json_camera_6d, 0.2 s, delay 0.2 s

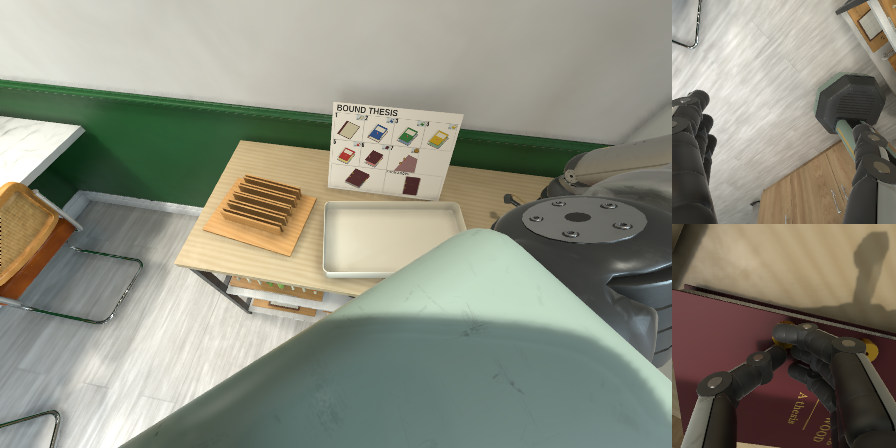R 563 40 819, 0 53 85, 71 -60 37, 3, tips 0 -7 141, 23 0 140, 0 14 147, -23 10 145. L -670 292 311, 0 53 85, 85 -45 27, 126, tips 0 76 145, 23 -74 147, 0 -74 147, -23 -74 147. Base. Head -32 58. Camera 1550, 0 -53 -85
{"right": {"position": [0.563, 0.040, 0.819], "rotation": [-0.701, -0.607, 0.374, 0.713, -0.595, 0.370], "gripper": 0.003, "thumb": [0.000, -0.007, 0.141], "index": [0.023, 0.000, 0.140], "middle": [0.000, 0.014, 0.147], "ring": [-0.023, 0.010, 0.145]}, "left": {"position": [-0.670, 0.292, 0.311], "rotation": [-0.523, -0.724, 0.449, 0.852, -0.445, 0.275], "gripper": 0.126, "thumb": [0.000, 0.076, 0.145], "index": [0.023, -0.074, 0.147], "middle": [0.000, -0.074, 0.147], "ring": [-0.023, -0.074, 0.147]}, "base": [0.000, 0.000, 0.000], "head": [-0.551, 1.017]}

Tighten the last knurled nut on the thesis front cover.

{"right": {"position": [0.559, 0.034, 0.824], "rotation": [-0.746, -0.568, 0.347, 0.666, -0.636, 0.390], "gripper": 0.030, "thumb": [0.000, -0.025, 0.146], "index": [0.023, 0.020, 0.147], "middle": [0.000, 0.023, 0.147], "ring": [-0.023, 0.022, 0.147]}, "left": {"position": [-0.670, 0.291, 0.312], "rotation": [-0.523, -0.724, 0.450, 0.852, -0.445, 0.275], "gripper": 0.126, "thumb": [0.000, 0.076, 0.145], "index": [0.023, -0.074, 0.147], "middle": [0.000, -0.074, 0.147], "ring": [-0.023, -0.074, 0.147]}, "base": [0.000, 0.000, 0.001], "head": [-0.549, 1.017]}
